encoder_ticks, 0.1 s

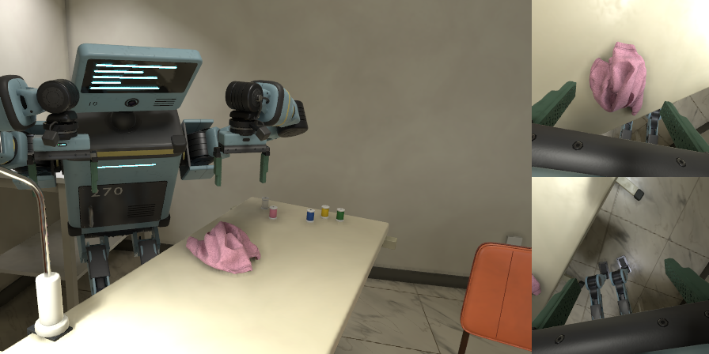R joints 154 39 -87 109 -63 102 -107, 447 -161 988, 0 0 -100, 0 -100 0, 110. L joints 158 46 -95 99 115 -104 55, 496 244 997, 0 0 -100, 0 -100 0, 110. Torso joints 253. Base. Camera 1487 -141 1303, -88 40 -27, 40 91 5
3797,2492,1063,3285,1335,3210,834,110,3848,2574,965,3179,3357,867,2678,110,253,0,0,2048

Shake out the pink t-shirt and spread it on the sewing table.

3797,2492,1063,3286,1334,3209,834,110,3848,2573,965,3178,3356,867,2677,110,253,3,2,2131
